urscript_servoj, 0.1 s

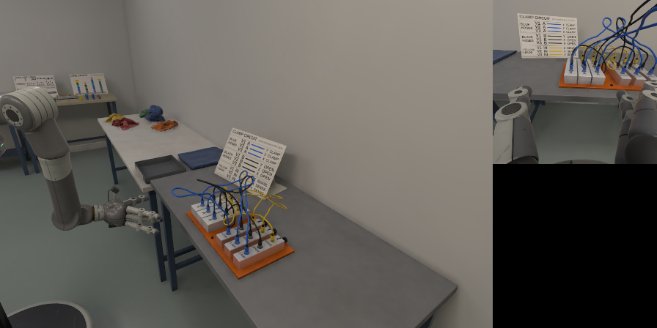R joints 39 77 8 113 -14 -95 105, 639 -136 983, 97 15 -21, 15 -99 0, 152, tips 0 -93 176, 30 122 160, 0 91 178, -30 125 157. Torso joints 997. Base. Camera 585 -1163 1619, 38 83 -41, 91 -41 3
servoj([0.6813, 1.3437, 0.1432, 1.9785, -0.2399, -1.6594, 1.8377])
rq_move(0)
set_thumb([0.000, -0.093, 0.176])
set_index([0.030, 0.122, 0.160])
set_middle([0.000, 0.091, 0.178])
set_ring([-0.030, 0.125, 0.157])
set_torso([0.997])
set_base([0.000, 0.000, 0.0000])

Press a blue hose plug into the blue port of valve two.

servoj([0.6822, 1.3376, 0.1441, 1.9839, -0.2401, -1.6581, 1.8372])
set_index([0.030, 0.126, 0.155])
